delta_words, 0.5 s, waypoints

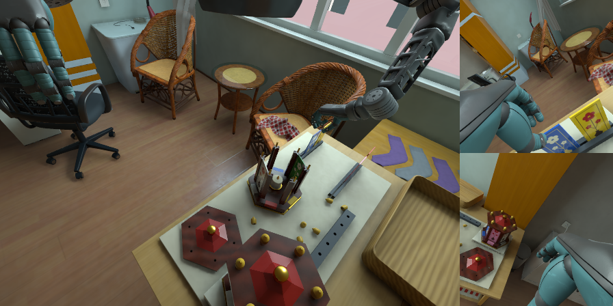R -258 171 315, 0 100 -1, 52 0 -85, 96, tips 15 -12 123, 21 106 124, 4 106 125, -13 107 122. L 395 490 627, -8 99 8, 67 11 -74, 18, tips 15 -30 124, 23 -63 125, 6 -63 125, -10 -40 66. Base. Camera 1438, 5 73 69, 100 -7 0

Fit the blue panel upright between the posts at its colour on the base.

R right 0 L down 34 tipaway 0t500500500i500499500m500500500r500500500
